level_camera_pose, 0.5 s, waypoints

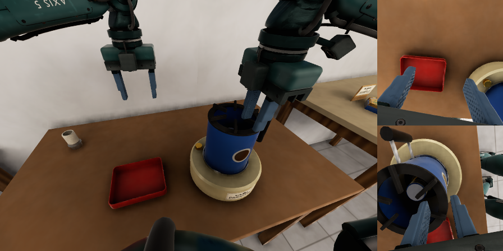R 132 173 234, -1 100 5, 28 5 -96, 30. L -138 183 366, -1 100 0, 99 1 15, 69. Base. Head -9 39. Camera 440, 0 63 78, 100 0 0
R533543308499600505528505404030 L465546342499600500599501515069 B500500500 E500500

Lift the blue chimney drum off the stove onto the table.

R533560309499600504528504404030 L465546342500600500599500515070
